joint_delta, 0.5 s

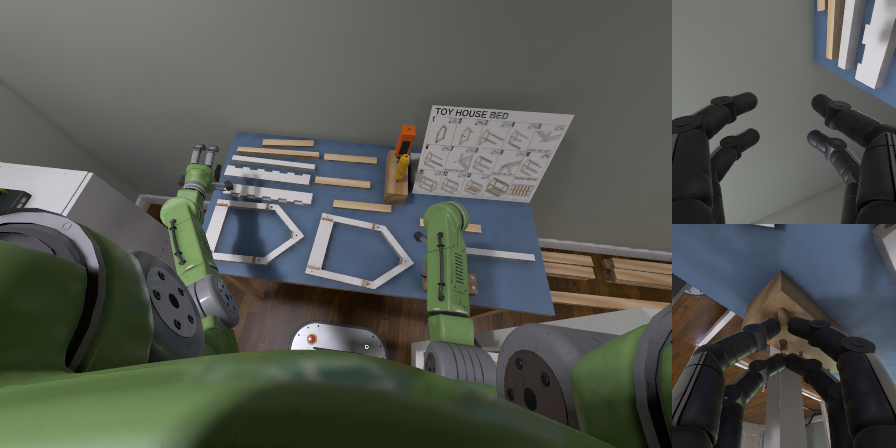R joints 1 -36 61 67 34 -133 89, 336 -265 68, -23 -25 -94, 74 -68 0, 4, tips 18 -9 147, 18 10 147, -18 7 146, -18 -5 146. L joints 39 -35 87 22 90 -31 -94, 580 458 190, 93 18 -31, -34 14 -93, 45, tips 18 30 147, 18 -31 147, -18 -31 147, -18 30 147. Torso joints 775. Base. Camera 93 9 841, 44 6 -90, 13 -99 0

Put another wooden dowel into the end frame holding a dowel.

R500507489496491513493497i500500500 L500500500500500500500501t500500499i500500500m500500500r500500500 B500500500
